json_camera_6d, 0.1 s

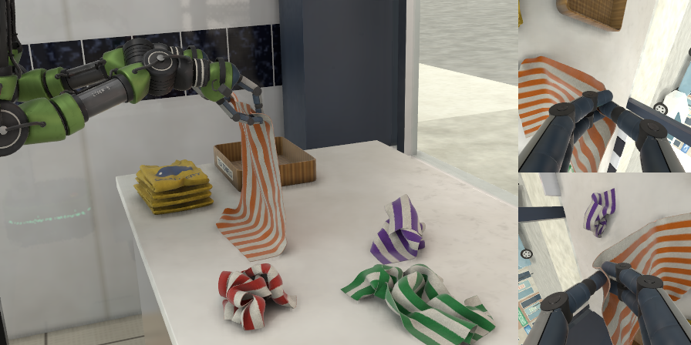R -5 -127 1446, 69 59 41, -67 74 7, 0, tips 0 -5 146, 12 5 148, -12 5 147. L -88 -199 1685, 70 59 41, 62 -78 6, 0, tips 0 2 144, 12 1 146, -12 -3 148. Base. Camera 644, -5 -95 -30
{"right": {"position": [-0.005, -0.127, 1.446], "rotation": [0.268, 0.323, -0.908, -0.669, 0.740, 0.066], "gripper": 0.000, "thumb": [0.000, -0.005, 0.146], "index": [0.012, 0.005, 0.148], "middle": [-0.012, 0.005, 0.147]}, "left": {"position": [-0.088, -0.199, 1.685], "rotation": [-0.357, -0.216, 0.909, 0.624, -0.779, 0.060], "gripper": 0.000, "thumb": [0.000, 0.002, 0.144], "index": [0.012, 0.001, 0.146], "middle": [-0.012, -0.003, 0.148]}, "base": [0.000, 0.000, 0.000]}

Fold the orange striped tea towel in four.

{"right": {"position": [-0.034, -0.147, 1.430], "rotation": [0.271, 0.324, -0.906, -0.610, 0.786, 0.098], "gripper": 0.000, "thumb": [0.000, 0.020, 0.130], "index": [0.012, -0.019, 0.136], "middle": [-0.012, -0.015, 0.136]}, "left": {"position": [-0.117, -0.218, 1.669], "rotation": [-0.353, -0.215, 0.911, 0.571, -0.820, 0.028], "gripper": 0.000, "thumb": [0.000, -0.019, 0.130], "index": [0.012, 0.018, 0.136], "middle": [-0.012, 0.019, 0.136]}, "base": [0.000, 0.000, 0.000]}
